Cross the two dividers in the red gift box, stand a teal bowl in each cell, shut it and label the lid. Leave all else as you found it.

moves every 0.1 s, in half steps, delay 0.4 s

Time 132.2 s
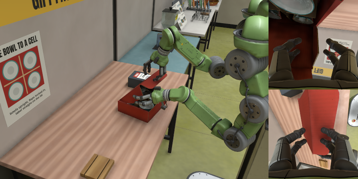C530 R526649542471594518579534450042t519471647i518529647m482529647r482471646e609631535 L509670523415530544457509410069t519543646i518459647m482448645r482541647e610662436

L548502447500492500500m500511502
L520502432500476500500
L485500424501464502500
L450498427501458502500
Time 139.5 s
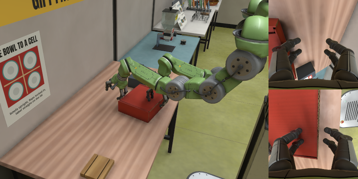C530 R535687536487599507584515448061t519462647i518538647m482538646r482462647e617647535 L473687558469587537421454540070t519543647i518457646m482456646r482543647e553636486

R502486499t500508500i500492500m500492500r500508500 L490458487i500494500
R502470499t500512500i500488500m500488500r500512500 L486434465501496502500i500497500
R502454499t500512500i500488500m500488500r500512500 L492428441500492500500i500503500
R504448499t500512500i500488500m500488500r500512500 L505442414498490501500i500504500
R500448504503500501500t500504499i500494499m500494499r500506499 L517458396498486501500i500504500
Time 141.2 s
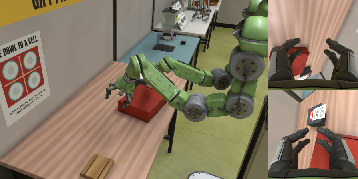C530 R521661574464553577575566489020t519482646i518518647m482518646r482482646e617648534 L480662496459588523413455519070t519543647i518457646m482456646r482543647e568644460

R502428392590442505500 L524474385496484500500
R504436363589438502500 L524474387496484500500
R504450337587438496500 L522474388496482500500
R505464322585438492500 L522474388496482500500
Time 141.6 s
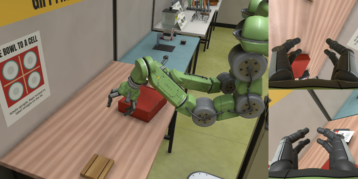C530 R517643573441497580563560549021t519482646i518518647m482518646r482482646e628655534 L485657473456589516411455509070t519543647i518457646m482456646r482543647e575644452

R503480318584440488500 L522474388496484500500
R499494324582446485500 L522476388496484500500
R496508343581456481500 L525476389496484500500
R494520365577466478500 L529476389496484500500
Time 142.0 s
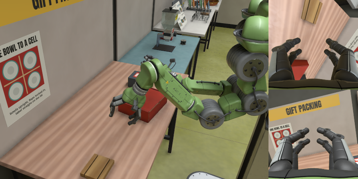C530 R517629542415461535532513594021t519482646i518518647m482518646r482482646e644658537 L489651449455589509411454500070t519543647i518457646m482456646r482543647e579643447

R493528395577476476500e484488498 L535476392494482500500
R495532427573486473500e490496497 L537478393494482500500e500494474
R498536468569500473500e490502497 L545482396496484500500e502498473
R500538504564512472500 L552486398496484500500
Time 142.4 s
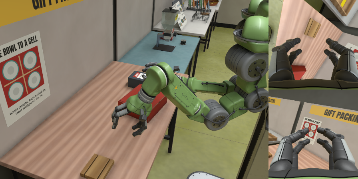C530 R515629507407467482498457590021t519482646i518518647m482518646r482482646e648659538 L494646426454589502411454491070t519543647i518457646m482456646r482543647e580640442

R507534538559524475500 L559488406496484500500
R515530565554532474500 L562492417496484500500
R526524589549538476500 L554496440496488501500
R534516603543542479500 L541500462496492501500
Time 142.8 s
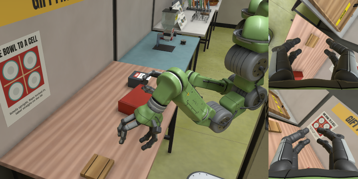C530 R514637495405498468482420558021t519482646i518518647m482518646r482482646e645657537 L502642403454589494413454482070t519543647i518457646m482456646r482543647e580638436

R543510608538544481500 L523500482
R548508606534546482500
R553502602531546486500
R552498589525540488500
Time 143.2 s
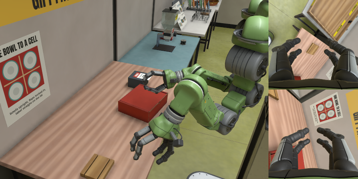C530 R517644510403523495477407529021t519482646i518518647m482518646r482482646e646655538 L513642387455588488416453475070t519543647i518457646m482456646r482543647e584638433

R535500555516526492500
R514500520
L503498501
hold
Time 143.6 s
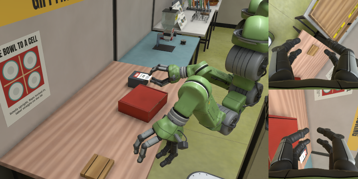C530 R527645532410530531473405515021t519482646i518518647m482518646r482482646e650654540 L515642386455588486416453474070t519543647i518457646m482456646r482543647e585638432

hold
hold
R503502503 L501500504
R501504504 L502500506
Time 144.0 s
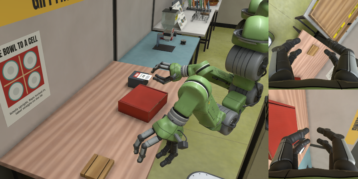C530 R530645537413531539472405512021t519482646i518518647m482518646r482482646e651653540 L515641386455588486416453474070t519543647i518457646m482456646r482543647e585638432

hold
L503498501
hold
hold
B500497500
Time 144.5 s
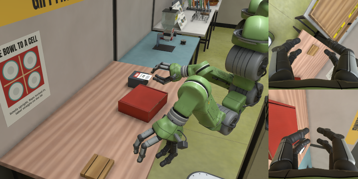C530 R530645538413531539472405513021t519482646i518518647m482518646r482482646e651653540 L515642386455588486416453474070t519543647i518457646m482456646r482543647e585638433

B501489501
B502477502
B503464503
B504453504
B505444505
B505438505
